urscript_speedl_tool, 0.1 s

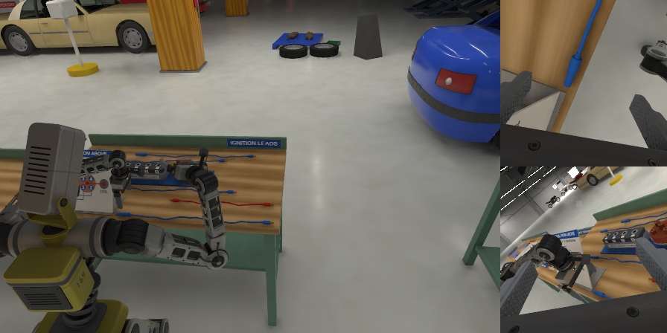R -310 635 1013, -64 7 76, 72 41 56, 110. L -612 875 1130, -16 98 8, -2 7 -100, 110. Base. Camera 1013, -3 55 83, 100 6 0

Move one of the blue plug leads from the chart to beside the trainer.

speedl(in_tool([0.000, 0.000, 0.000, 0.00, 0.00, 0.00]), a=5) # right
rq_move(0) # right
speedl(in_tool([-0.015, -0.015, 0.007, -0.01, -0.13, 0.01]), a=5) # left
rq_move(0) # left
set_base([0.000, 0.000, 0.00])
